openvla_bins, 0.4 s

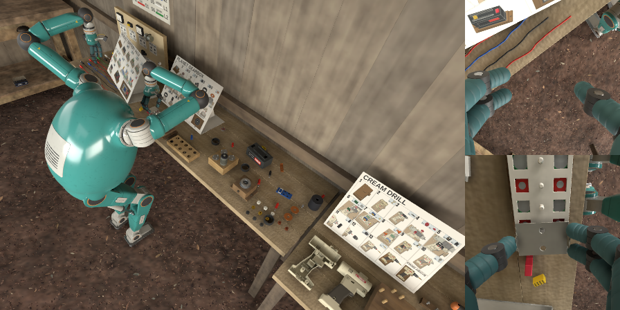R -447 -268 1504, -14 70 70, -65 47 -59, 48, tips 0 -34 145, 12 31 147, -12 33 146. L -789 -566 1561, -11 68 72, 11 73 -67, 62, tips 0 41 146, 12 -39 147, -12 -39 147. Base. Camera 1075, 11 -68 -73

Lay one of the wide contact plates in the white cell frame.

128 131 130 126 128 130 68 128 128 128 128 128 128 128 128 128 128 128 128 128 128 128 128 128 128 128 128 128 128 128 128 128 128 128 128
